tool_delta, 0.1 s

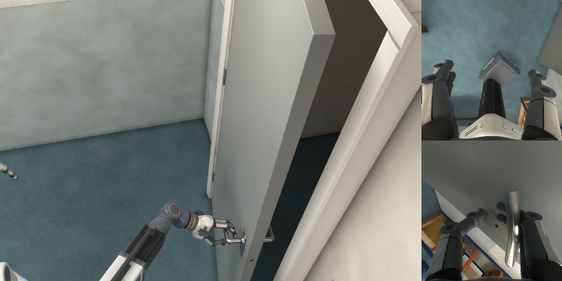R 158 1591 727, 87 48 -12, 47 -75 46, 18, tips 0 -19 146, 12 16 147, -12 16 147. L -664 1458 865, 0 100 0, 99 0 11, 126, tips 0 75 145, 12 -74 147, -12 -74 147. Camera 2541, 5 81 58, 100 -6 0

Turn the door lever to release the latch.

R512488458502502517498t500500500i500499499m500498500 L500500500
